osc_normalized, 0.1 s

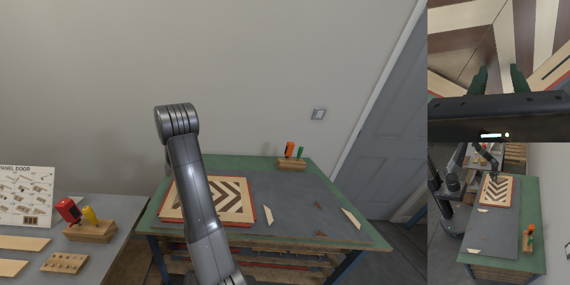R 483 186 860, 0 0 -100, -74 -67 0, 39. Base. Camera -78 8 1517, 88 6 -47, 7 -100 0

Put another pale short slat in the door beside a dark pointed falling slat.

[-0.009, -0.154, 0.023, 0.001, 0.000, -0.105, 0.29, 0.000, 0.000, 0.000]
